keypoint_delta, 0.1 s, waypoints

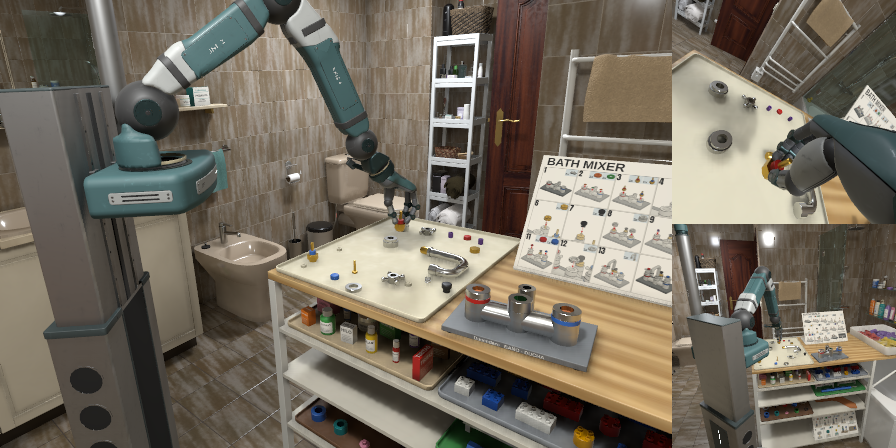R 155 363 1125, 0 100 0, 93 0 37, 13, tips 15 33 124, 24 58 125, 7 63 126. Base. Camera 1359, -1 31 95, 100 4 0

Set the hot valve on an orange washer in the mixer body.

R541485377509500508488500490t501511496i499496499m499492496 B500500500
